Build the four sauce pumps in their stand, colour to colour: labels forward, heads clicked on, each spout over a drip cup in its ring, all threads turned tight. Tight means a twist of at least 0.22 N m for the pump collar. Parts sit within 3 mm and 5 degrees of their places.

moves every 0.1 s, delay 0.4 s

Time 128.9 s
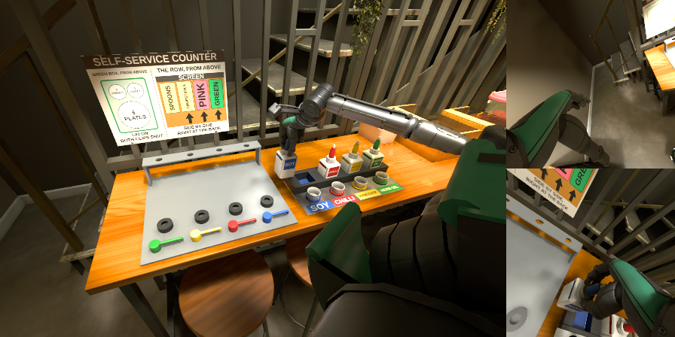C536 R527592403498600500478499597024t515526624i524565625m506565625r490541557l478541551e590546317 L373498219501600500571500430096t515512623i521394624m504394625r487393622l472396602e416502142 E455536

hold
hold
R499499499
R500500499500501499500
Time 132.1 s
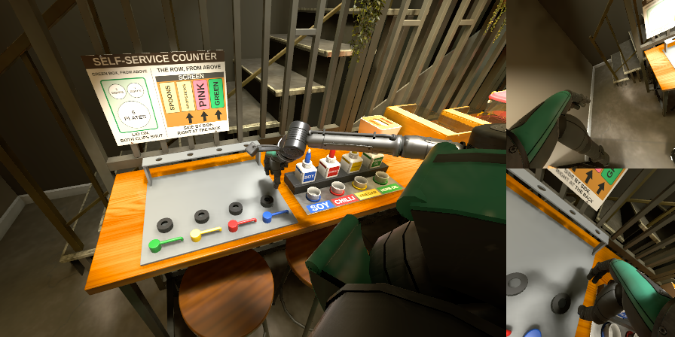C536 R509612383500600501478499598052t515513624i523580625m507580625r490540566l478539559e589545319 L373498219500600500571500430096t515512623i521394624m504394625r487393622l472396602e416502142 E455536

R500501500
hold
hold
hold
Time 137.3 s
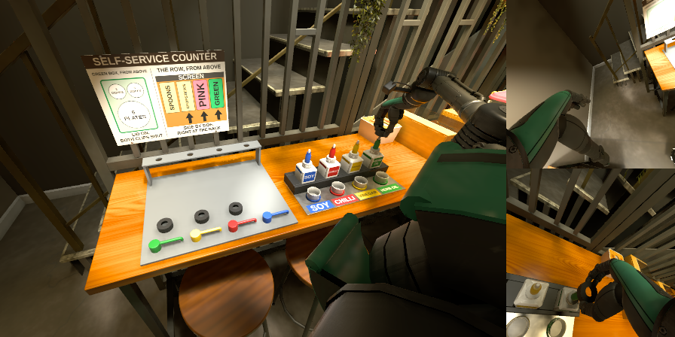C536 R609586426499600501499499600035t515521624i523571625m506571625r490543555l478542551e586541322 L373498219501600500571500430096t515512623i521394624m504394625r487393622l472396602e416502142 E455536

R499520501
R500525500500500500500
R501524500
R500519500t502515497i499494499
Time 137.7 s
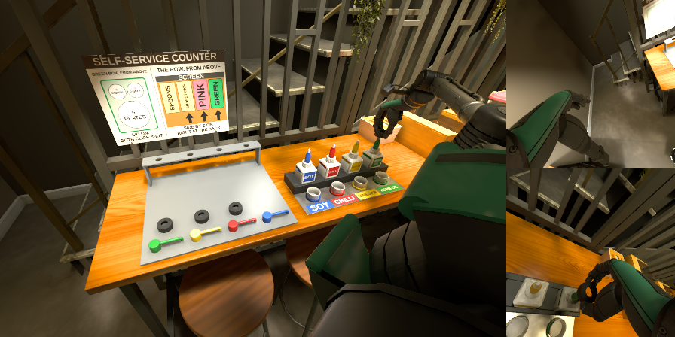C536 R609588426500600501500499600035t514521624i523571625m506571625r490543555l478542551e586541322 L373498219501600500571500430096t515512623i521394624m504394625r487393622l472396602e416502142 E455536

R500514500
R500510500500503500500
R500505500500515500500
R499502499500527501500
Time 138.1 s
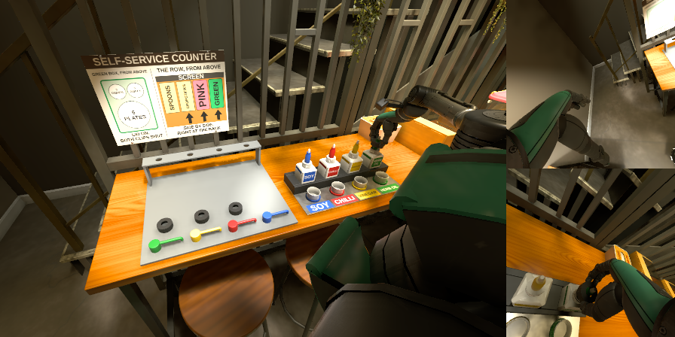C536 R609598426501600501500499600035t514521624i523571625m506571625r490543555l478542551e586542322 L373498219500600500571500430096t515512623i521394624m504394625r487393622l472396602e416502142 E455536

R500501500500536501500e505501494
R500500502500541500500
R500500501500543499500t501511498i500495499m500493498
R500500500501543499500t500504500i500499500m500498500
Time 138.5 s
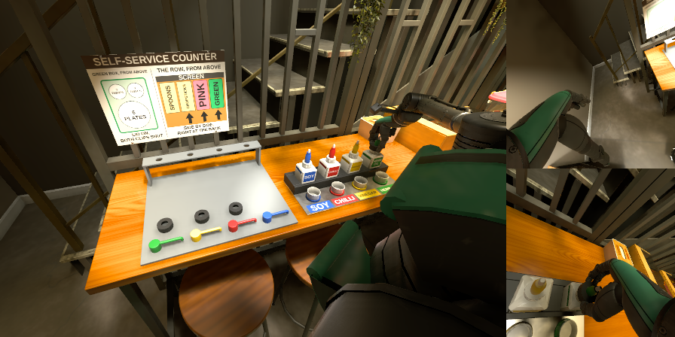C536 R609601427500600501514499599034t514521624i523571625m506571625r490543555l478542551e586542322 L373498219501600500571500430096t515512623i521394624m504394625r487393622l472396602e417502142 E455536

R500500501501537499500t500499500i500501500m500501500
R500500501500508499500i500502500m500501500
R500500500499477500500t501499500i500502500m500502500
R502499499499461500500t501498500i500503500m500502500
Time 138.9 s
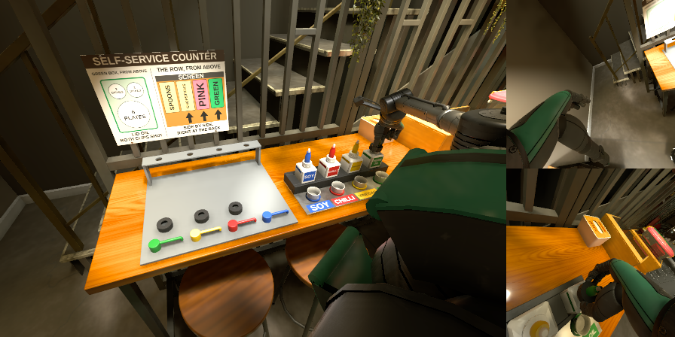C536 R609601426500600501573500569035t514521624i524571625m506571626r490543555l478542551e584541324 L373498219500600500571500430096t515512623i521394624m504394625r487393622l472396602e417502142 E455536

R501499499500457500500t500496500i500504500m500504500
R500499500500458501500t501501500i500496501m500494500r500497511l501497509
R499499500500463501500t501501500i500496500m500494499
R499499501500468501500i500495500
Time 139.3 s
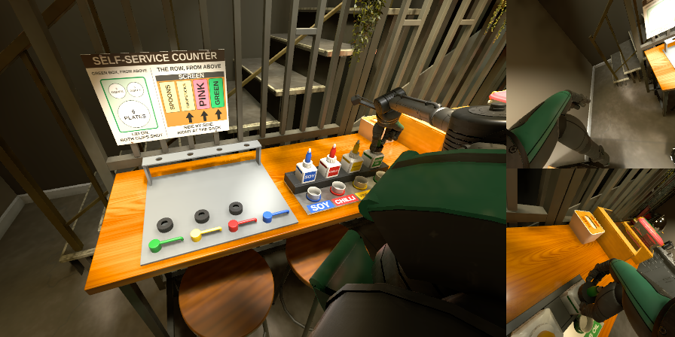C536 R609602426500600500566500575039t514519624i524573625m506574626r490543555l478542551e584541324 L373498219501600500571499430096t515512623i521394624m504394625r487393622l472396602e417502142 E455536

R499499501500489500500i500494500m500499500
R500499501501515500500t500505500i500498500m500499500
R500499499501531500500t500511498i500497499m500496499r500500498l500501498
R500499499501538499500t502517497i499495498m500494498r500500497l501500497
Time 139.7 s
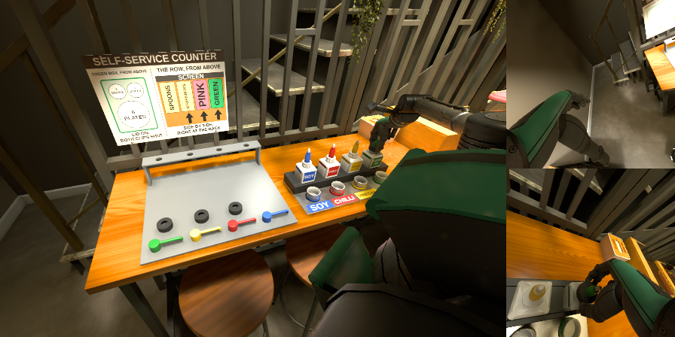C536 R609602426500600500509500600037t515518624i524571625m506570625r490540566l479539559e586542322 L373498219500600500571500430096t515512623i521394624m504394625r487393622l472396602e416502142 E455536

R500499501501542499500t502514498r500500498l501500498
R499499502500543499500t501505499i500497499m500497499r500500501l500500501
R499499501500542499500t500498500i500500501m500501500r500500502
R499499501500518499500t500497500i500501500
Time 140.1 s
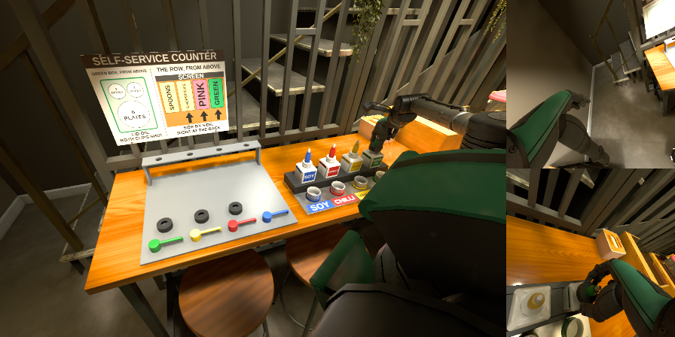C536 R609602426499600500536500593035t514520624i524571626m506570625r490540565l479539559e587541320 L373498219500600500571500430096t515512623i521394624m504394625r487393622l472396602e416502142 E455536

R500500500500485500500t500497500i500502500m500502500l500500501
R501500498499464500500t501497500i500503500m500502500
R501499498500459501500t500496500i500504500m500504500e518504482 Le499500500
R500499499500459501500t501505500i500496500m500497500
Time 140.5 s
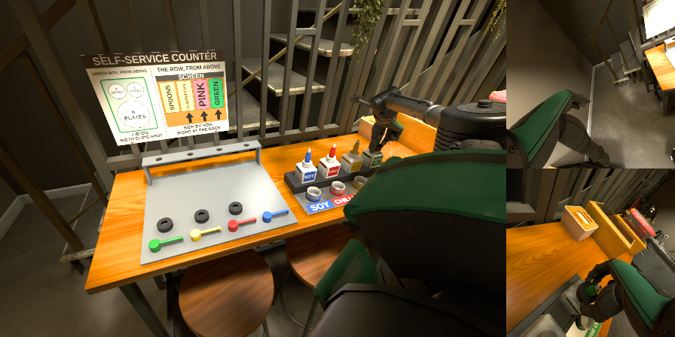C536 R609602426500600501582499558037t513518624i524571626m506570625r490540565l479539559e581540326 L373498219500600500571500430096t515512623i521394624m504394625r487393622l472396602e417502142 E455536

R499500500500461501500t501507500i500494500m500495500
R500501501499464500500
R499500501500481500500t501500500i499500500
R499499501501507500500t500506499i499496499m500498499
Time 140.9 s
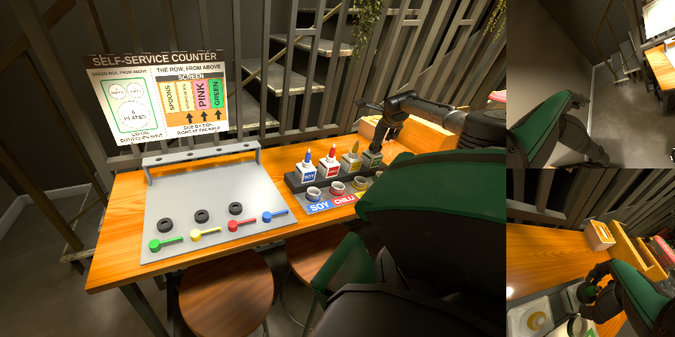C536 R609602427500600501545500589044t514515624i524574626m506574625r490540566l478539560e586541322 L373498219500600500571500430096t515512623i521394624m504394625r487393622l472396602e416502142 E455536

R500500499500527500500t501512498i499493498m500496498r500500497l501500497
R500499499500536500500t501517497i499492498m500494498
R500499500501540499500t502514498r500500497
R500499501501542499500t502508499i500496499m500496499r500500499
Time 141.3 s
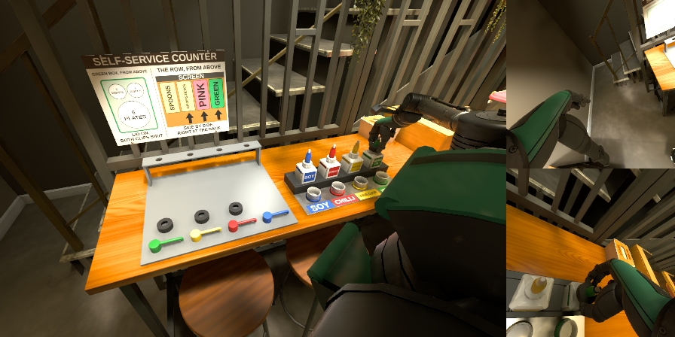C536 R609602426500600500510500600037t515518624i524571626m506569626r490540566l478539560e586542322 L373498219501600500571500430096t515512623i521394624m504394625r487393622l472396602e416502142 E455536

R499499502501543499500t501501500i500499500m500499500r500500501l500500501
R499499501500534499500t500499500i500501500m500501500r500500502
R499499500500513499500t500498500i500502500m500502500
R500500500500495499500t501498500i500503500m500502500l500500501
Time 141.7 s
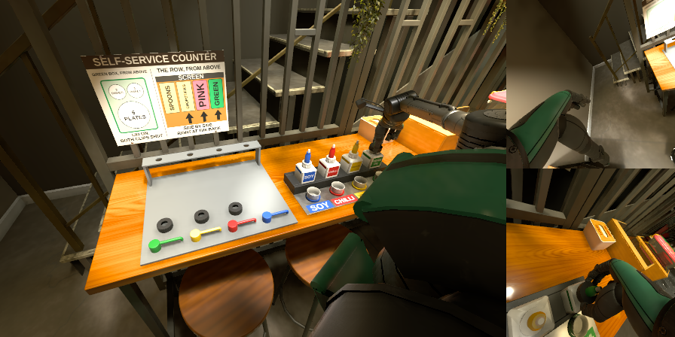C536 R609602426500600501565500576035t513520624i524570625m506569625r490540563l479539557e585541323 L373498219500600500571500430096t515512623i521394624m504394625r487393622l472396602e416502142 E455536

R501500499500487500500t501497500i500503500m500503500
R501499499500486500500t501497500i500506500m500506500
R501499500500486500500t501498500r500500501l500500501
R499500500499482500500t501500500
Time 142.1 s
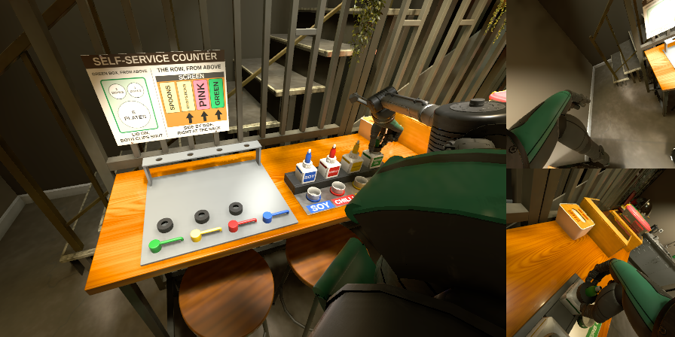C536 R609602426500600501583499556039t513518624i524572626m506571626r490540564l479539558e580540327 L373498219501600500571500430096t515512623i521394624m504394625r487393622l472396602e417502142 E455536

R499500500499472500500r500500501
R500500500500464501500
R501500500500462501500t501506500i500494500m500495500
R501500499500464501500
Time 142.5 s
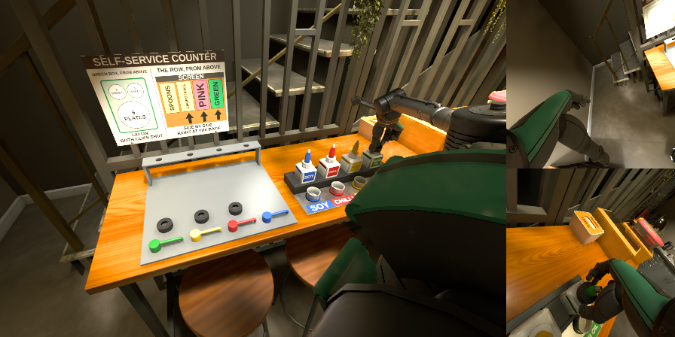C536 R609602427501600501569499573047t514515624i524578626m506577626r490540565l479539559e584540324 L373498219500600500571500430096t515512623i521394624m504394625r487393622l472396602e416502142 E455536

R500499500500470501500i500494500m500494500
R499499501500493500500t500504500i500494500m500494500
R499499501500518499500t499499500i500494500m500500499
R500500500500533499500t499500500i499498500m500498500
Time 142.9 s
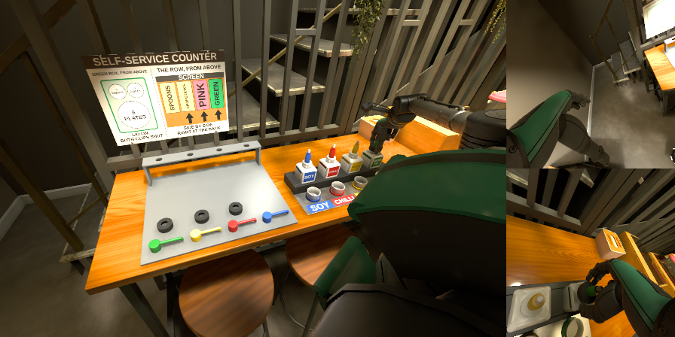C536 R609602426500600500518500598039t515519624i524574626m506574626r490540566l478539559e586541321 L373498219500600500571500430096t515512623i521394624m504394625r487393622l472396602e416502142 E455536

R501499499501539500500t501507499i499498499m500496499
R500499500501541500500t502510499i499498499m500495499r500500498l500500499
R500500501501542499500t501504500i500499500m500498499r500500499
R500500501501540499500t500498500i501500500m500501499r500500501l500500501
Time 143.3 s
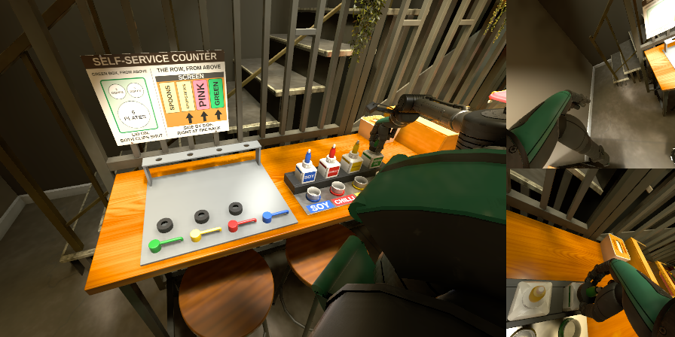C536 R609602426500600500532500595037t514518625i524569626m506572625r490540566l478539559e587540321 L373498219501600500571500430096t515512623i521394624m504394625r487393622l472396602e416502142 E455536

R500500500500515499500t500497500i501501500m500502500r500500501l500500501
R499500500499482500500t500497500i500502500m500503500
R501499499499464501500t500497500i500503500m500503500e521501481 Le500500500
R501499498500460501500t500495500i500505500m500504500
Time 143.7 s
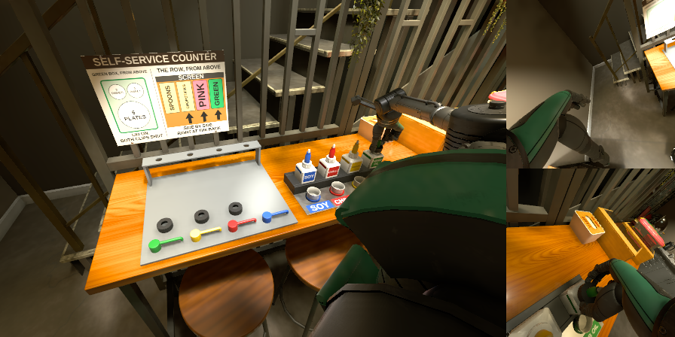C536 R609602427500600501576499565036t514519625i524570626m506572626r490540565l478539558e583540324 L373498219500600500571500430096t515512623i521394624m504394625r487393622l472396602e416502142 E455536

R500500499500460501500t501505500i499496500m500496500l501500500
R500500500500462500500t501507500i499494500
R499501501500464501500m500495500
R499500501t500501500i500499500m500494500
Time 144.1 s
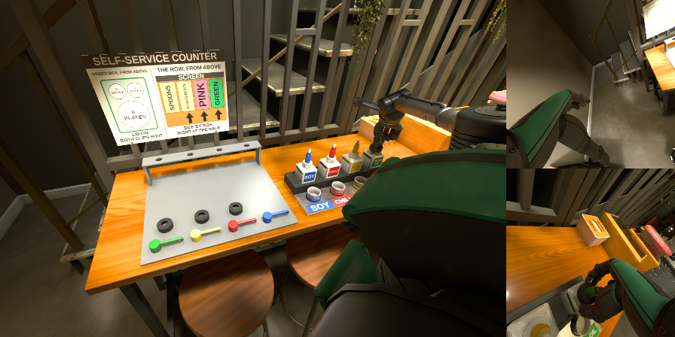C536 R609602426500600500557500582043t514516625i525572626m506575625r490540566l478539559e585540323 L373498219501600500571500430096t515512623i521394624m504394625r487393622l472396602e416502142 E455536

R500499501501507500500t500503499i500496499m500499499
R500499500500528500500t500510498i499494498m500497498r500500499l500500499
R501498499501537500500t501516497i499492498m500496498r500500497l500500497
R500499500501540499500t502517497i499492498m500493498
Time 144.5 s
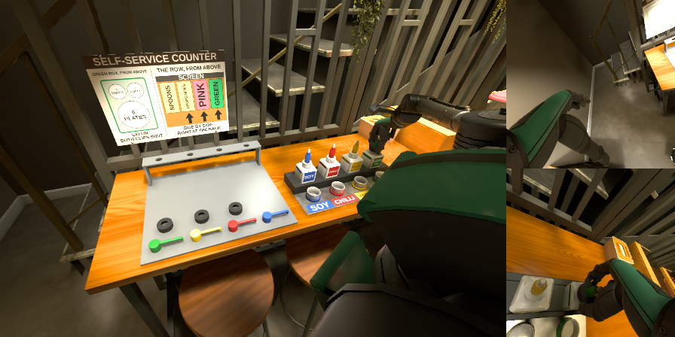C536 R609602426500600500507500600037t515518625i524570626m506571626r490540566l479539559e585541322 L373498219501600500571500430096t515512623i521394624m504394625r487393622l472396602e416502142 E455536

R500499501501542499500t502510499i499495499m500496499r500500499l501500499
R499500501501542499500t500501500i500499500m500499500r500500502l500500502
R500500501500530499500t500498500i500501500m500501500l500500502
R500499500500498500500t500498500i500502500m500502500
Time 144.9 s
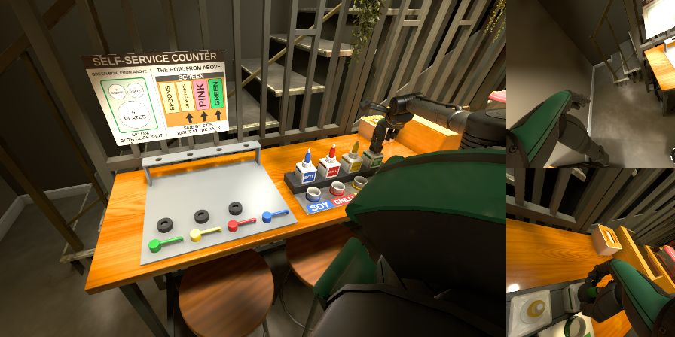C536 R609602426500600500546500589035t514520624i524569625m507571625r490540564l479539557e587540321 L373498219500600500571500430096t515512623i521394624m504394625r487393622l472396602e416502142 E455536

R500499500499471500500t501498500i500502500m500502500
R501499498499460500500t501497500i500503500m500503500
R500499499500459501500t501496500i500507500m500505500e514504486 Le500500500
R500500499500461501500t501507500i499494500m500495500r500500501l500500501
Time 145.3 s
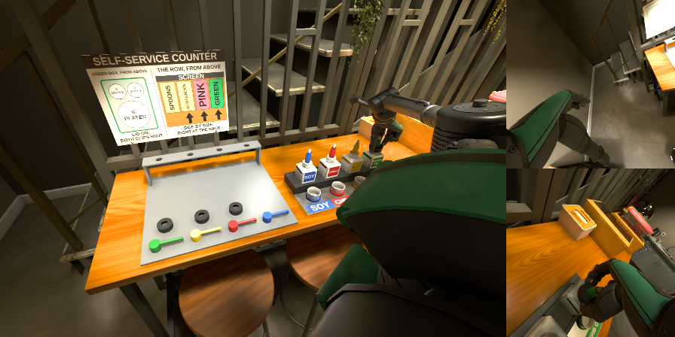C536 R609602427501600501581499559038t513518624i524570626m507572625r490540565l479539559e581540327 L373498219501600500571500430096t515512623i521394624m504394625r487393622l472396602e417502142 E455536

R499501501500463501500t501507500i499494500m500495500
R500500501500468501500
R500498501501480500500t500502499
R500499500501492500500t500508499i500495499m499497499r500500499l500500499
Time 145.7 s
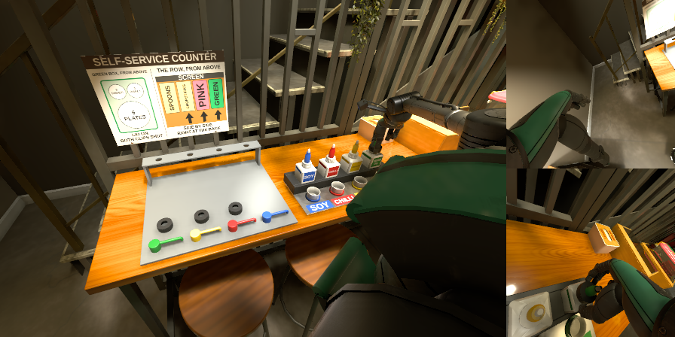C536 R608602427500600500537500593045t514515624i524575626m507576625r490540565l479539559e587540321 L373498219500600500571500430096t515512623i521394624m504394625r487393622l472396602e416502142 E455536

Rt500514497i500493498m499495498r500500497l501500497
Rt500517497i499492498m500494498
R500499500500502500500i499492498r500500497l501501497
R500500500499514500500i499491498m500494498r500500497l501500498
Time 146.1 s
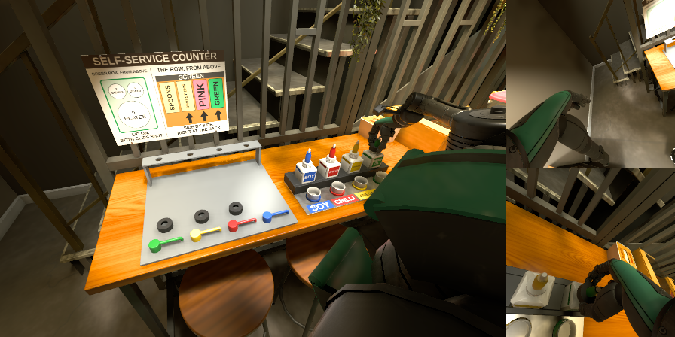C536 R609602426500600501500499600036t516519624i524570626m506571625r490540566l479539559e585541323 L373498219501600500571500430096t515512623i521394624m504394625r487393622l472396602e416502142 E455536

R500500500500527500500l500500498
R500499500500534499500r500500497l500500498
R500499500501538499500
R500499500501541499500t502513498i499493499l500500498
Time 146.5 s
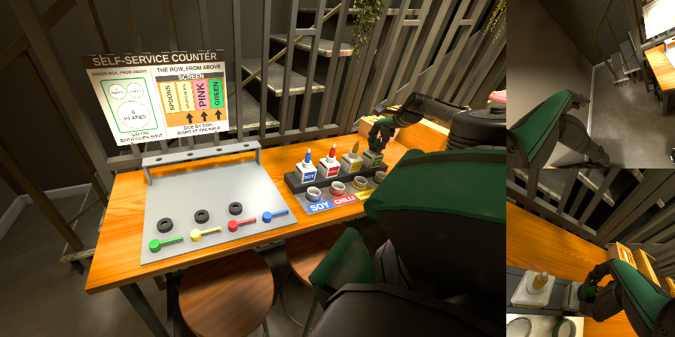C536 R609602426500600501504499600034t515520624i524569626m507571625r491540562l479540556e584541323 L373498219500600500571500430096t515512623i521394624m504394625r487393622l472396602e416502142 E455536

R500499501501542500500t501506499i499497499m500498499r499500500l501500500
R500500501500541500500t500499500i500501500m500501500r500500501l500500501
R500500500500515499500m500501500
R499499500500482499500t501499500i500502500m500502500
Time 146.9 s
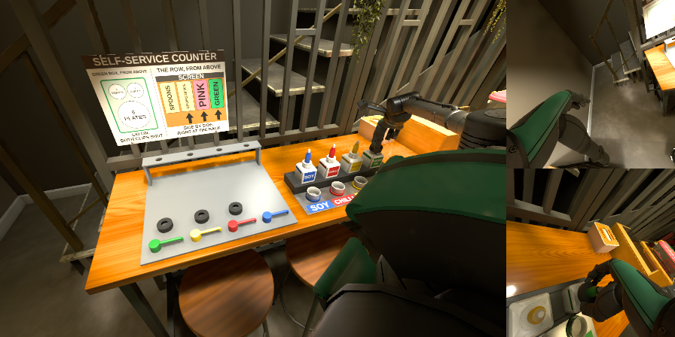C536 R609602426500600501552499585034t513520624i524569626m506571625r491540559l479540554e587540321 L373498219500600500571500430096t515512623i521394624m504394625r487393622l472396602e416502142 E455536

R501499499499464500500t501498500i500502500m500502500
R501499498499460501500t500496500i500505500m500504500r500500501
R501500499500460501500t501504500i500496500m500497500r499501506l500499505
R500500500500462501500t501507500i499494500m500495500
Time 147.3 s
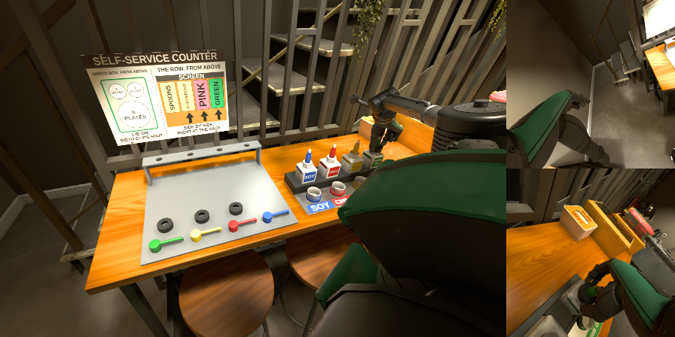C536 R609602426501600501573499568038t513518624i524571626m506573625r491540560l479540554e584540324 L373498219501600500571499430096t515512623i521394624m504394625r487393622l472396602e417502141 E455536

R499500501500464501500
Rt500501500i500497499m499500500r500500501
R500499501501507500500t501507499i500495499m500498500e502502496
R500500500500527500500t501513497i499493498m500496498r500500497l501501498
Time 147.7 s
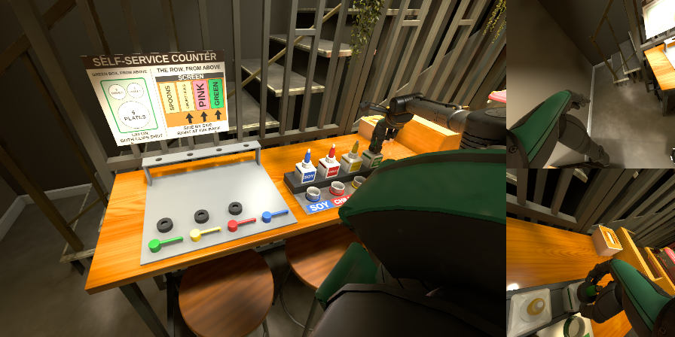C536 R609602426500600500531500595039t514518624i524571626m506573625r490540564l479539557e587540321 L373498219500600500571500430096t515512623i521394624m504394625r487393622l472396602e416502142 E455536

R500499500501537500500t502517497i499492498m500494498
R500499500501540499500i499491498r500500497l501501497
R500499501501542499500t502509499i499495499m500496499r500500499l500500499
R500499501500543499500t500501500i500499500m500499500r500500501l500499501
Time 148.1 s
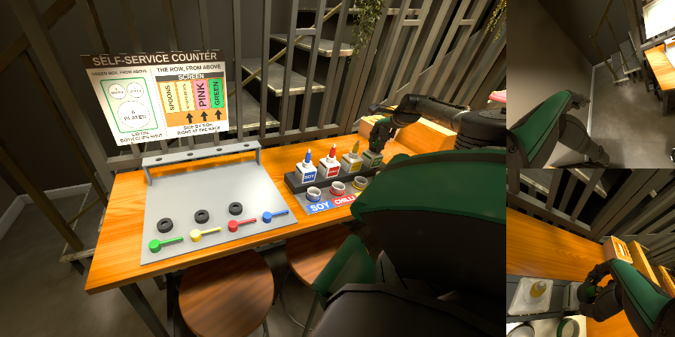C536 R609602426500600500519500598036t514519625i524570626m506571625r490540566l478539559e586541322 L373498219501600500571500430096t515512623i521394624m504394625r487393622l472396602e416502142 E455536

R500499501500530499500t500499500i500501500m500501500r500500502l500500502
R499500500500498499500t500498500i500502500m500502500
R501500499500471500500t501498500i500503500m500502500l500500501
R502499498499460500500t501497500i500503500m500503500
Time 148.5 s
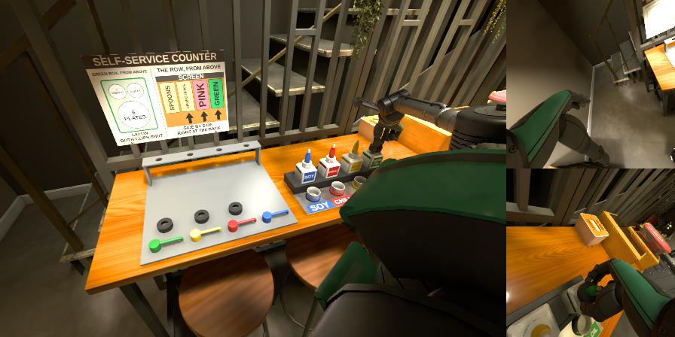C536 R609602426500600501571500571035t513520624i524570626m506571625r490540563l479540557e585540323 L373498219500600500571500430096t515512623i521394624m504394625r487393622l472396602e416502142 E455536

R501499499500459500500t501496500i500507500m500504500e512503487
R499500500500461501500t502507500i499493500m500495500r500500501l500500501
R499501500500463501500t501507500i499493500m500495500
R499499501500469500500m500495500r500500501
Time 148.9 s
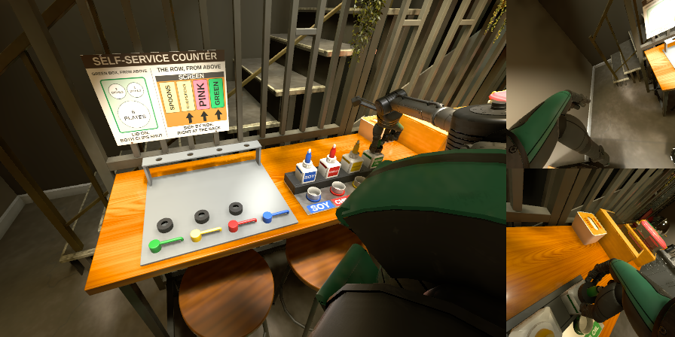C536 R609602426500600500557500582041t513517625i524573626m506574625r490540565l478539559e586540322 L373498219501600500571500430096t515512623i521394624m504394625r487393622l472396602e416502142 E455536

R500499501500494500500i500496499m500499500
R500499500500519500500t501509498i500494498m500497499r500500499l501500499
R500499499501533500500t501515497i499492498m500495498r500500497l501500497
R501499500501538499500t502515497
